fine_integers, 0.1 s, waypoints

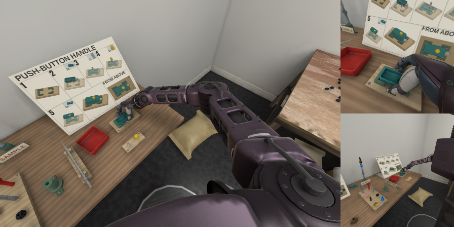R 540 84 790, -28 47 -84, 87 49 -1, 48, tips 13 9 105, 20 70 106, 5 70 105, -8 33 52, -18 33 46. Base. Head -18 55. Camera 120 -24 1348, 54 -18 -82, -31 -95 0
54001,8356,79030,-13172,-22509,-3782,4830,1268,884,10451,1965,6983,10557,492,6965,10517,-805,3341,5219,-1804,3326,4642,0,0,0,-3144,9606

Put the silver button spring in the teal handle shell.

54021,8395,79376,-13171,-22511,-3785,4905,1284,830,10451,1962,7009,10557,487,7009,10521,-811,3354,5310,-1726,3312,4858,11,-5,3,-3118,9607
